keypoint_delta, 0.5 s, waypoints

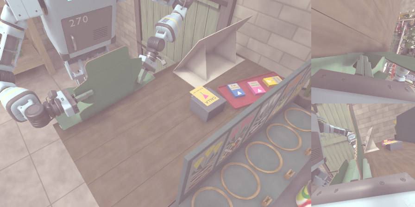R -277 591 624, 79 0 62, 62 2 -79, 2. L -84 697 818, -41 64 -65, -53 -74 -41, 0. Base. Camera 736, 0 73 69, 100 0 0

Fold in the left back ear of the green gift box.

R500507501502499496497499503 L442502475503491493509499496 B500500500
